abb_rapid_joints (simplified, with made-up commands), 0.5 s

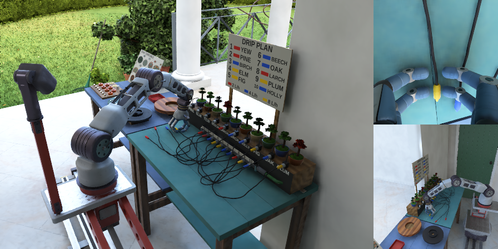R joints 65 63 62 7 65 -153, 594 -613 0, 3 19 -98, 9 98 19, 20, tips 18 -18 129, 18 18 130, -18 18 131, -18 -18 130. Torso joints 408. Base. Camera -831 299 915, 73 -50 -46, -56 -83 0
MoveAbsJ [65.4,62.8,61.7,6.9,65.0,-153.2], v10, fine, tool0;
g_MoveTo 19.8;
Set_thumb [18.5,-17.7,129.3];
Set_index [18.4,18.1,130.5];
Set_middle [-18.4,18.4,130.6];
Set_ring [-18.4,-17.7,129.8];
Set_torso [408.2];
Set_base [0.0,0.0,0.0];

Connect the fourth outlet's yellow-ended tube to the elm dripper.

MoveAbsJ [65.4,63.0,61.7,7.1,65.0,-153.2], v10, fine, tool0;
g_MoveTo 8.0;
Set_thumb [18.5,-12.2,131.0];
Set_index [18.4,10.5,130.5];
Set_middle [-18.4,10.8,130.7];
Set_ring [-18.4,-10.7,130.3];
